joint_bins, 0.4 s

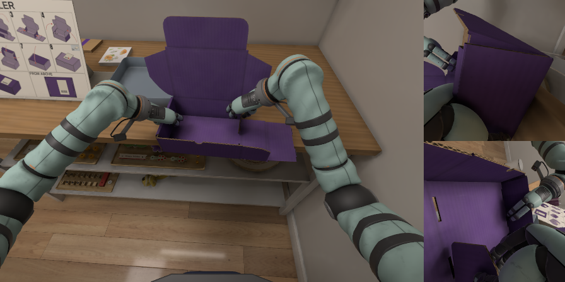R joints 55 20 -11 99 88 -113 -26, 580 -80 902, 49 -3 -87, -8 99 -7, 10, tips 18 26 103, 17 51 105, 3 46 102. L joints 51 44 -27 101 90 -76 -37, 585 128 860, 52 -2 -85, 2 100 -1, 5, tips 11 -29 104, 18 -46 103, 3 -48 103. Torso joints 176. Base. Head 0 40. Camera 187 0 1284, 61 0 -79, 0 -100 0

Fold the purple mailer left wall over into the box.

132 139 132 147 154 113 178 86 127 129 129 128 129 128 128 131 130 128 128 128 128 128 128 128 0 128 128 128 128 129 128 128 128 127 128 128 128 128 128 128
